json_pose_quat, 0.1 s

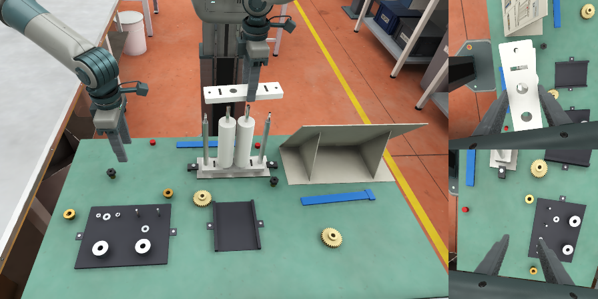R 554 -333 997, 0 1 -100, 100 0 0, 58. L 425 25 1099, 1 0 -100, 100 9 1, 58. Base. Camera 1111 -111 1602, -67 7 -74, 7 100 4
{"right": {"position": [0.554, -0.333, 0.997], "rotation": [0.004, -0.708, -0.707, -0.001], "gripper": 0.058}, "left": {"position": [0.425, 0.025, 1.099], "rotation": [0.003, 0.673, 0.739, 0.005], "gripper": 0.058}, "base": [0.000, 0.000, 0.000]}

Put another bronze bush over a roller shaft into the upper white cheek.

{"right": {"position": [0.577, -0.396, 0.971], "rotation": [0.000, -0.708, -0.706, -0.001]}, "left": {"position": [0.397, 0.013, 1.088], "rotation": [0.003, 0.703, 0.711, 0.000], "gripper": 0.047}}
